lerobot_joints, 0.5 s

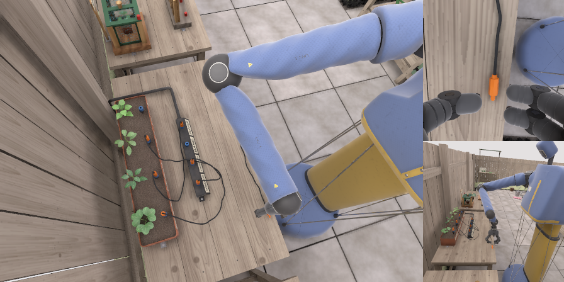R joints 72 22 -114 116 -68 -28 7, 476 -16 61, -1 2 -100, -100 10 1, 27, tips 0 -25 158, 15 24 160, -15 24 160. Torso joints 936. Base. Camera 813 -18 1170, -19 -33 -93, -92 39 5
{"j1.pos": 71.7, "j2.pos": 22.4, "j3.pos": -113.6, "j4.pos": 116.1, "j5.pos": -67.8, "j6.pos": -28.1, "j7.pos": 6.8, "grip.pos": 18, "thumb_x.pos": 0.0, "thumb_y.pos": -25.3, "thumb_z.pos": 158.4, "index_x.pos": 15.2, "index_y.pos": 24.5, "index_z.pos": 160.1, "middle_x.pos": -15.2, "middle_y.pos": 24.0, "middle_z.pos": 160.2, "t1.pos": 935.9, "forward.pos": 0.0, "left.pos": 0.0, "turn_left.pos": 0.0}

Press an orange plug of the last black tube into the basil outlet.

{"j1.pos": 67.5, "j2.pos": 22.8, "j3.pos": -114.5, "j4.pos": 111.2, "j5.pos": -63.0, "j6.pos": -30.7, "j7.pos": 1.0, "grip.pos": 18, "thumb_x.pos": 0.0, "thumb_y.pos": -25.6, "thumb_z.pos": 158.2, "index_x.pos": 15.2, "index_y.pos": 24.6, "index_z.pos": 160.2, "middle_x.pos": -15.2, "middle_y.pos": 23.9, "middle_z.pos": 160.2, "t1.pos": 936.0, "forward.pos": 0.0, "left.pos": 0.0, "turn_left.pos": 0.0}
